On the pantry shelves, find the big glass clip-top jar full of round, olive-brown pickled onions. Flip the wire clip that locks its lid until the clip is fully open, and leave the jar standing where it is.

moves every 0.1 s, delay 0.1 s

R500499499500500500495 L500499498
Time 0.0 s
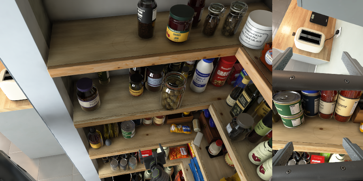C552 R522788371483548586596487526110e490773263 L323657435488576564594489532110e281647356

R499494503500502497500
R497484510501504493485
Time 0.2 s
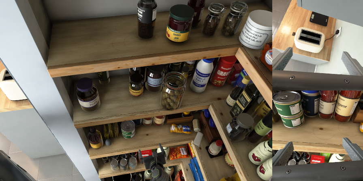C552 R522788371484548586596487525110e490773263 L323657435488576564594489532110e281647356

R494474514501506489500 L499500498
R494465515500509486485
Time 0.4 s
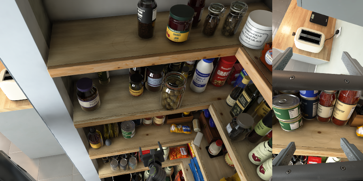C552 R521784374490548587596480522095e489774265 L323656435487576564594489532110e282647356

R494460511500510484500
R494458505500510484491
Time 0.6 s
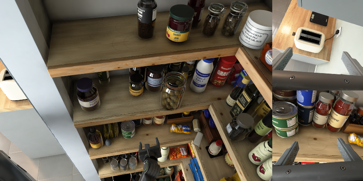C552 R520775377502548587594469515085e487775268 L323657435487576564594489532110e281647356

R495456499499509484500
R497454494498509484490
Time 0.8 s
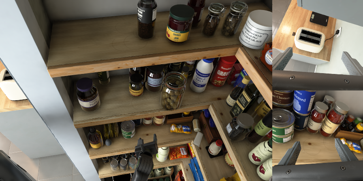C552 R518766378514548587590458508076e484776272 L323657436488576564594489532110e281647356

R498454490498510484500
R498453487497510484494
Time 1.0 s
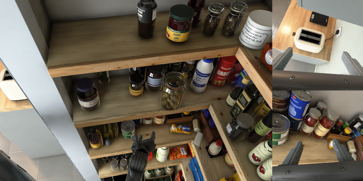C552 R517756376526547585585447503066e483776276 L323657435488576564594489532110e281647356

R498451484496510484500
R498449483495509484500
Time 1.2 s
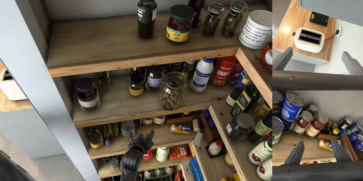C552 R517745374538544581578437498060e482776281 L323657435488576564594489532110e281647356

R499449483495509484500
R500448483494510484500
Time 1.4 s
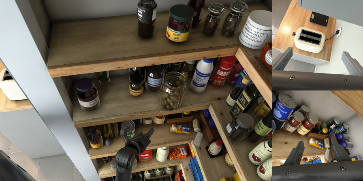C552 R516734370549542576569428495060e481774288 L323657436488576564594489532110e281647356

R500446485494510485500
R499445488493510485500
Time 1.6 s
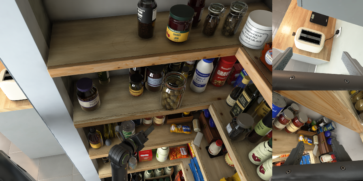C552 R516722366560538571560420493060e481770297 L323657435488576564594489532110e281647356

R500444493492510485500
R500444498492510486500
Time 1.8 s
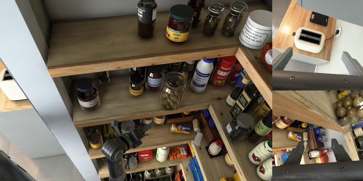C552 R516710364569535564550414493060e480763308 L323657436487576564594489532110e281647356

R501444505491510487500
R501446512491510487500
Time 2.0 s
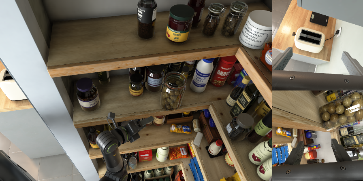C552 R516698365577531556540409495060e479755320 L323657436487576564594489532110e281647356

R501449519492509488500
R501453525493509489500
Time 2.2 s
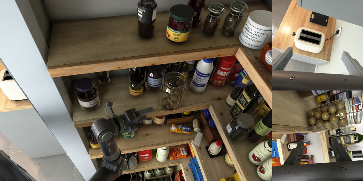C552 R516686369583527549531405499060e475745329 L323657436488576564594489532110e281647356

R501460526494507491500
R500469525495505493500
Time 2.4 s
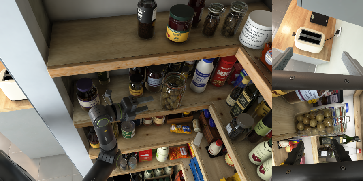C552 R516676375588523542524403503060e472737336 L323657436488576564594489532110e281647355

R501477520496504495500
R501485514498503497500
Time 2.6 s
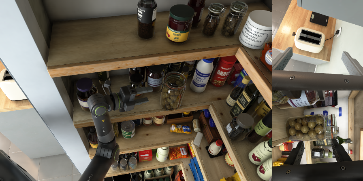C552 R516670381590520537520402506060e470730340 L323657436488576564594489532110e281647355

R500491507499501498500
hold
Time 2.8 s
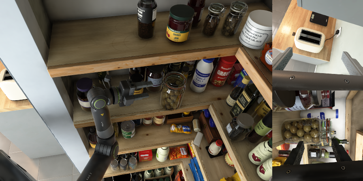C552 R516668384592519535518402507060e469726342 L323657436488576564594489532110e281647355

hold
hold
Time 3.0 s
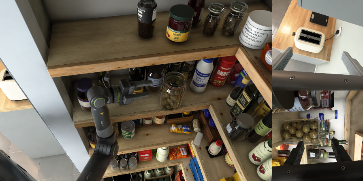C552 R516667384592519535517402507060e469726342 L323657436488576564594489532110e281647355

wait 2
R501499497
R501499496
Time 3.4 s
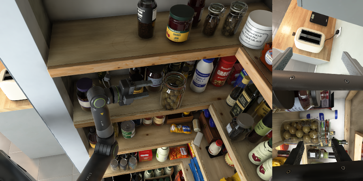C552 R516667384592519535517402507060e469726342 L323657435488576564594489532110e281647355

hold
hold
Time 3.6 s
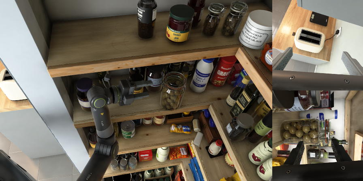C552 R516667384592519535517402507060e469726342 L323657436488576564594489532110e281647355

hold
R506496500500502502492
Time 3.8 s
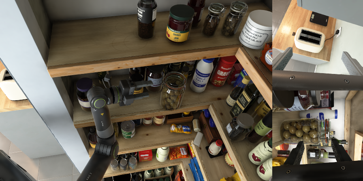C552 R516667384592519535517402507060e469726342 L323657435488576564594489532110e281647355

R513494503499504503500
R518494504499505503500
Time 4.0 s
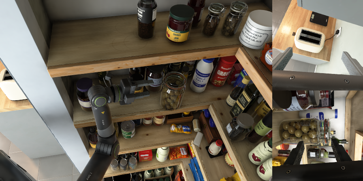C552 R518666384592520533519402507060e470724342 L323657435488576564594489532110e281647355

R520494504499505504500
R522495504499505505500
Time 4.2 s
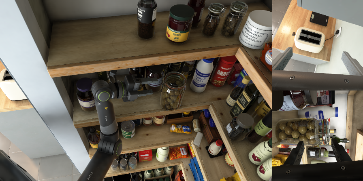C552 R522665386593523529522403507059e473721342 L323657436488576564594489532110e281647355

R521498503499504504500
R517500502
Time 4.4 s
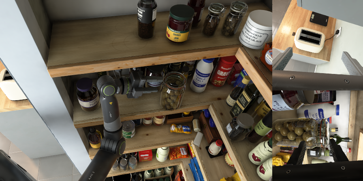C552 R527664387593527526526404507052e477716342 L323657436488576564594489532110e281647355

R513501502
R509500501
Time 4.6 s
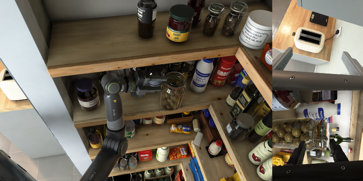C552 R531665388593528525527404507052e480714341 L323657436488576564594489532110e281647355

R506500499
hold
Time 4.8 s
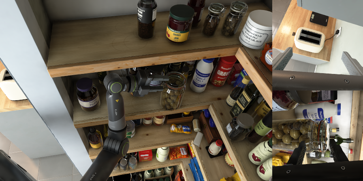C552 R532665389593528525527404507052e481714341 L323657436488576564594489532110e281647355

hold
R500500498500500500475
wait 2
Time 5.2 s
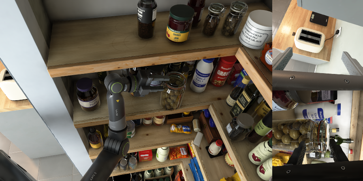C552 R533665389593528525527404507052e481714340 L323657436488576564594489532110e281647355

hold
hold
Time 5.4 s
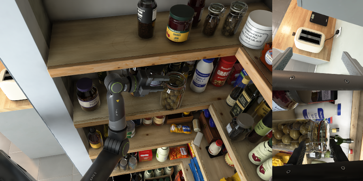C552 R533665389593528525527404507049e481714340 L323657436488576564594489532110e281647355

hold
hold
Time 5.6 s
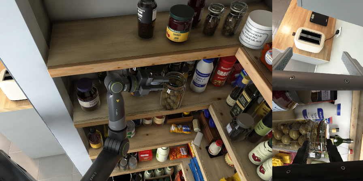C552 R533665389593528525527404507038e481714340 L323657436488576564594489532110e281647355

R502505498
R505511499
R508516500
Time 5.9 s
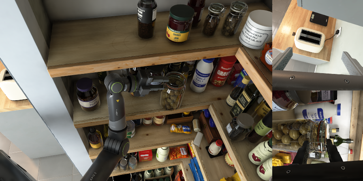C552 R533665389593527525526404507038e481714340 L323657435488576564594489532110e281647355

R511521501
R514524502
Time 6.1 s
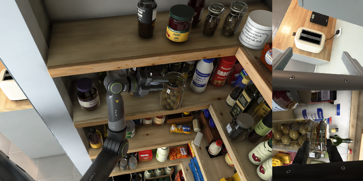C552 R532665389593526525525403507038e481715340 L322657435488576564594488532110e281647355

R516526502500501502500
R516526502499501501500 L507499501
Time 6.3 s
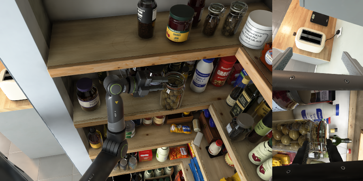C552 R532665389594524526523403506038e482716340 L321657435488576564594488532110e282646355

R515527502499501500500
hold
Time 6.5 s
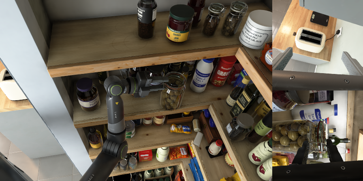C552 R533665389594521526521402505039e482717339 L321657435488576564594488532110e282646355

hold
hold
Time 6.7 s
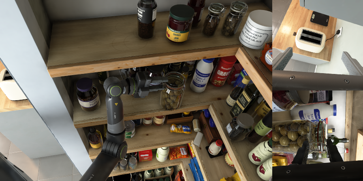C552 R532665389594520526519402504038e482718339 L321657435488576564594488532110e282646355

hold
R517527504498501502500
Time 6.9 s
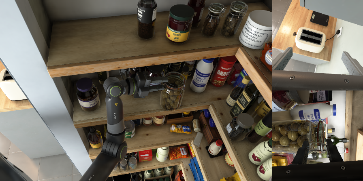C552 R532665389594520526519402504038e482718339 L321657434488576564594488532110e282646355

R518528505
R518528505499501501500
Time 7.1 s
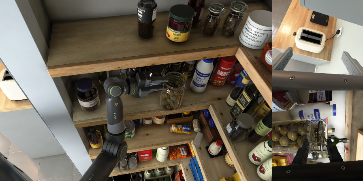C552 R533665389595519526519402504038e482718339 L321657434488576564594488532110e282645355

R517528505499501501500 L508498503
R519528505499501501500
